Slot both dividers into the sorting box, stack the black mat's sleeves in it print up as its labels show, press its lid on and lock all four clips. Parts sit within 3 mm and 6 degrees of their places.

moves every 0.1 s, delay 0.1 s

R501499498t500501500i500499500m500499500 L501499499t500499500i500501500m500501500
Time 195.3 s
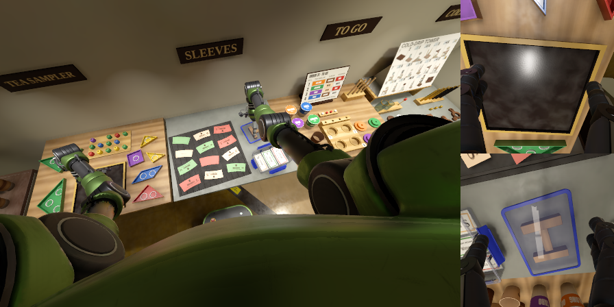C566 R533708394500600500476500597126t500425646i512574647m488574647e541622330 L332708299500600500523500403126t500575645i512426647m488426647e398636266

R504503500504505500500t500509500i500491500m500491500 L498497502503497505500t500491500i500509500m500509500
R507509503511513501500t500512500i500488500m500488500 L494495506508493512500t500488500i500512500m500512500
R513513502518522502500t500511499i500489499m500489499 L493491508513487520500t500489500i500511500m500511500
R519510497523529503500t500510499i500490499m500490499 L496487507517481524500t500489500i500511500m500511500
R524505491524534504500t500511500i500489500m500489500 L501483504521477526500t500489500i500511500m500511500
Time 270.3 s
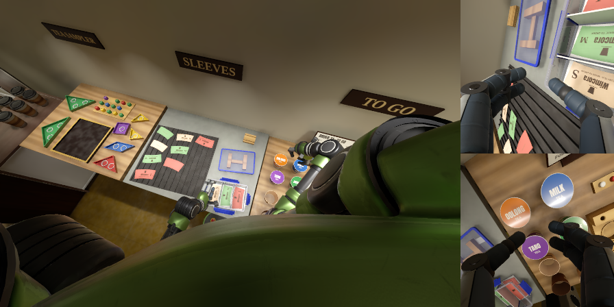C566 R586686328510599511578499437030t500476646i512523647m488523647e540654248 L476710296537555575494582443030t500524646i512477647m488477647e424641189

L507500493516552529500
L507501494515552529500
L506502495514552529500
L505503496513553529500
L504503496513553529500
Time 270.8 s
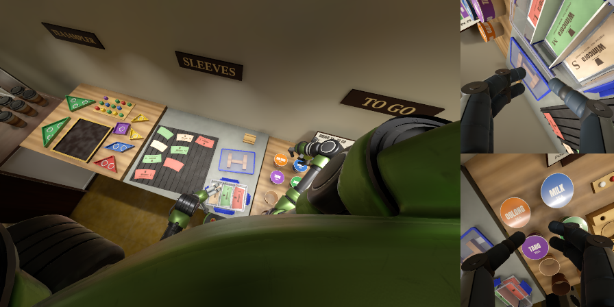C566 R586686328510599511578499437030t500476646i512523647m488523647e540654248 L480711293562563547430572496030t500524646i512477647m488477647e425642190

L502503496512553528500
L501503498512553528500
L500504499512553528500
L500505500511553528500
L499506500511553529500
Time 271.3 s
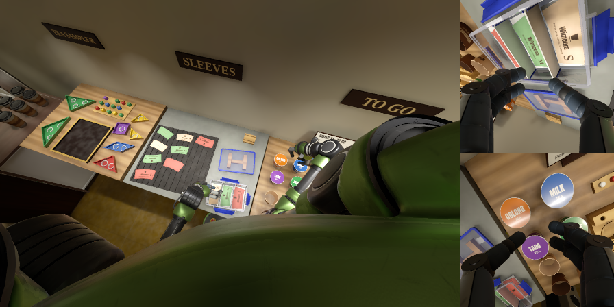C566 R586686328510599511578499437030t500476646i512523647m488523647e540654247 L480713291550586508438529573030t500524646i512477647m488477647e425646198

L498506501511553529500
L497508501510552528500
L497508502509549527500
L496509501508541523500
L497507501506532518500
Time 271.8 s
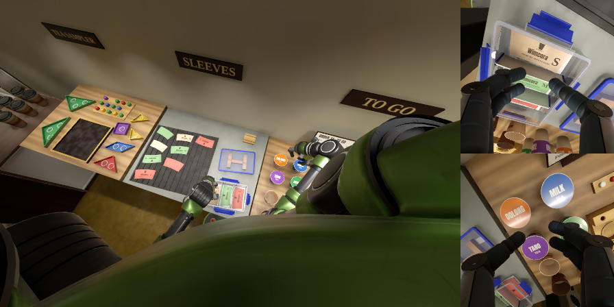C566 R586686328510599511578499437030t500476646i512523647m488523647e540654247 L479717292513599497496503600030t500524646i512477647m488477647e424649204

L497504500504519511500
L499502500
hold
hold
hold
L500514499
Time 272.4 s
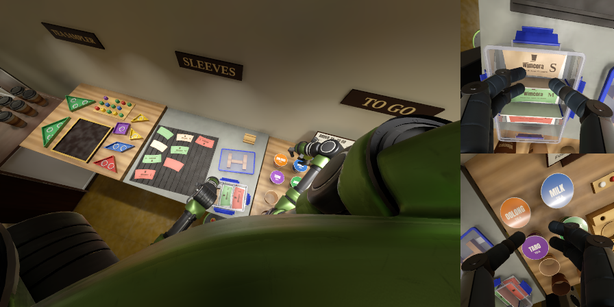C566 R586686328510599511578499437030t500476646i512523647m488523647e540654247 L478718292499600500519500598030t500524646i512477647m488477647e423649207

L500528499
L500538499
L500537499
L500528499
L500517500
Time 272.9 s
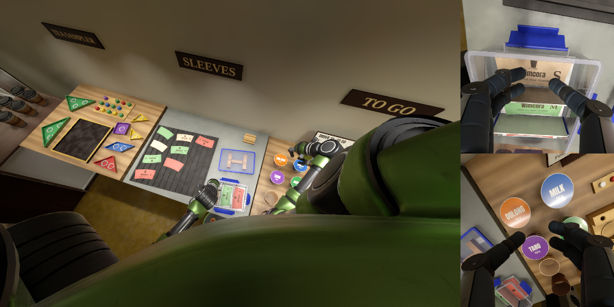C566 R586686328510599511578499437030t500476646i512523647m488523647e540654247 L478730292500600500519500598030t500524646i512477647m488477647e424650209

hold
L499502501
L499502501t500501500
L499502502
hold
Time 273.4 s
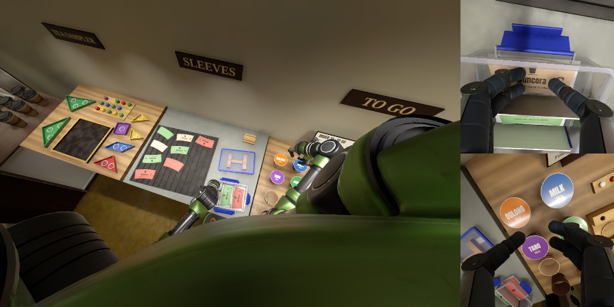C566 R586686328510599511578499437030t500476646i512523647m488523647e540654248 L478734293500600500519500598029t500523645i512477647m488477646e425651210

hold
L500498499t500501500i500499500
L500493499
L500484499
L499475500
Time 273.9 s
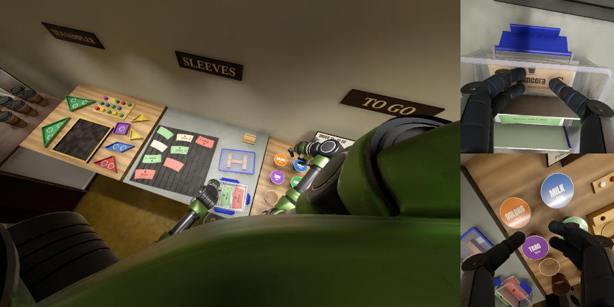C566 R586686328510599511578499437030t500476646i512523647m488523647e540654247 L478733293500600500518500598030t500524645i512477647m488477647e425651210

L499466499
L500464499
L500473499
hold
hold
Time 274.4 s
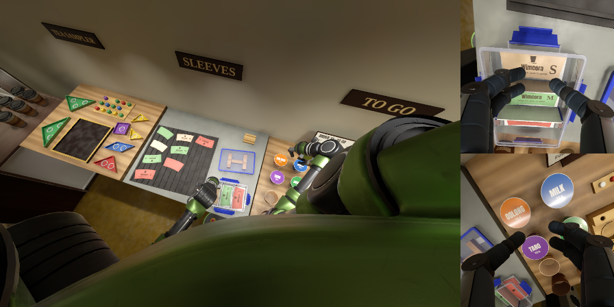C566 R586686328510599511578499437030t500476646i512523647m488523647e540654247 L478720293500600500518500598030t500524645i512477647m488477647e424649207

hold
L496498502498490496500t500504500i500495500m500495500
L492496505497478491500t500508500i500492500m500492500
L485493509496464486500
L481492511495455483500
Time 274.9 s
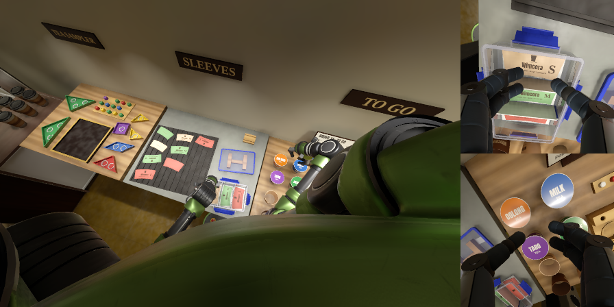C566 R586686328510599511578499437030t500476646i512523647m488523647e540654247 L476719294507600498503502600041t500530645i512471647m488471647e426649205

L476493513495448480500
L474494514495445479500
L472495514497443479500
L471496515497443480500
L469499515498443480500
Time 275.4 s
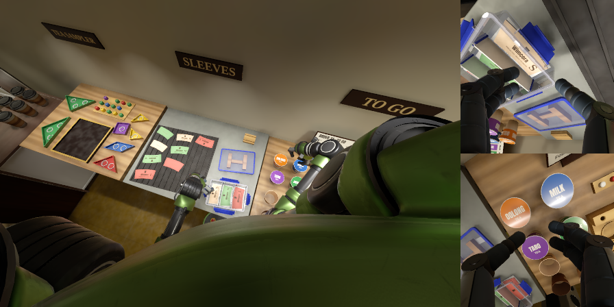C566 R586686328510599511578499437030t500476646i512523647m488523647e540654247 L466716300536593509432519571046t500532645i512469647m488469647e435649200

L467500517499443480500
L465501517501442481500
L463501518502442481500
L460501519503442481500
L458502520504442481500
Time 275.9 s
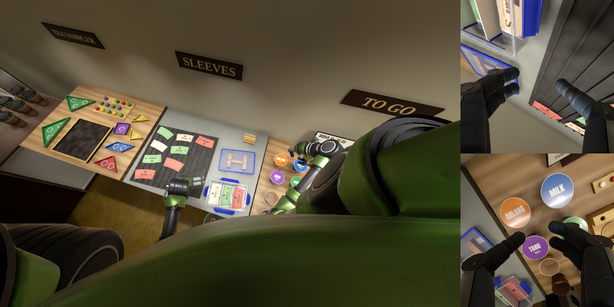C566 R586686328510599511578499437030t500476646i512523647m488523647e540654247 L450715309539580546412546495046t500532645i512469647m488469647e444649199

L455502521505442481500
L453503521506442482500
L450503521507442481500
L449502522508442481500
L447503521509443481500
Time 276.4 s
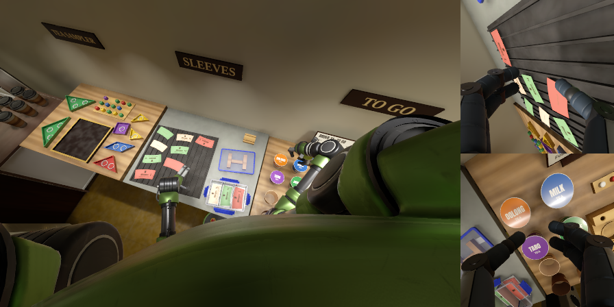C566 R586686328510599511578499437030t500476646i512523647m488523647e540654247 L431716318510568573455568443046t500532645i512469647m488469647e449650204

L447503521509443481500
L447503520510443480500
L447503520510443479500
L447504519510443478500
L448505518510444478500
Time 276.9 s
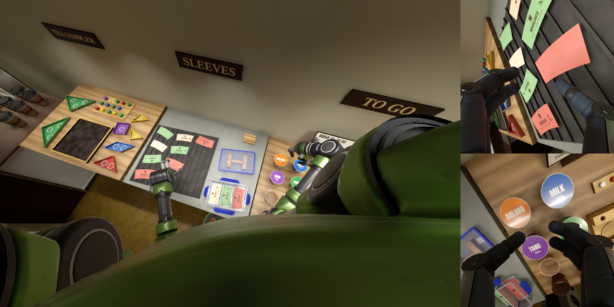C566 R586686328510599511578499437030t500476646i512523647m488523647e540654247 L404718328459561568539579452046t500532645i512469647m488469647e448654221

L451505517510444477500
L453505516510445476500
L456505515510445475500
L459505514510445474500
L462504514509446473500
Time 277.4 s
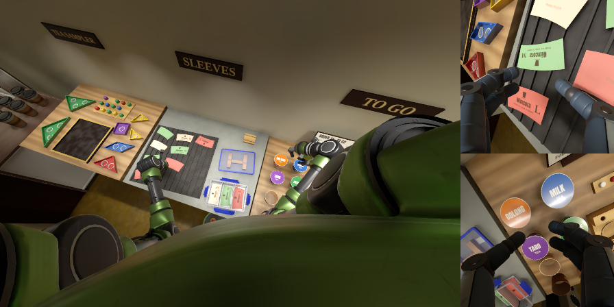C566 R586686328510599511578499437030t500476646i512523647m488523647e540654247 L384720335440572536579561511046t500532645i512469647m488469647e442655237

L465503513509447472500
L468502513508447470500
L471500513508448469500
L474497514507450469500
L477494513507453470500
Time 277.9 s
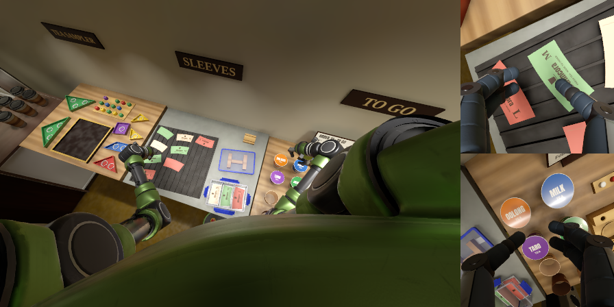C566 R586686328510599511578499437030t500476646i512523647m488523647e540654247 L369723340462592503558522579046t500532645i512469647m488469647e429652255

L481492512506460474500
L485492510505468479500
L492494506503481487500
L496496502
L500498499501498499500
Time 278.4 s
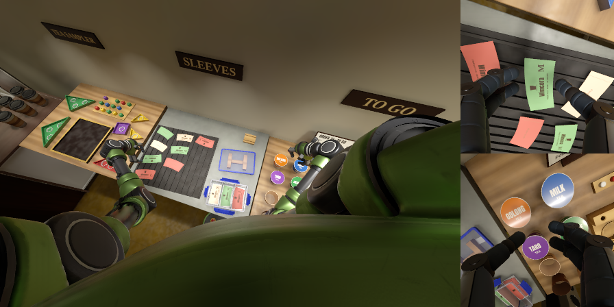C566 R586686327510599511578499437030t500476646i512523647m488523647e541654247 L361721345500600499508501600046t500532645i512469647m488469647e416646265

hold
L501499499
L501501499
L501511499
L501521499
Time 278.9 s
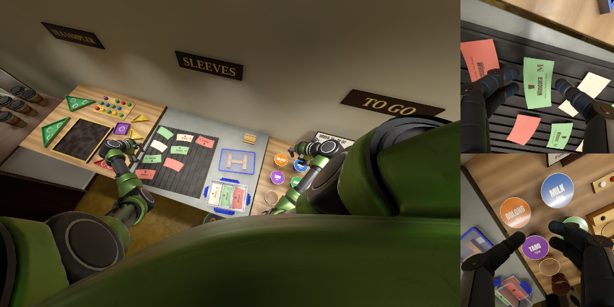C566 R586686327510599511578499437030t500476646i512523647m488523647e540654247 L361721346500600500507500600046t500532645i512469647m488469647e416646265

L501528499
L501529499
L501523499
L501514499
L501506499
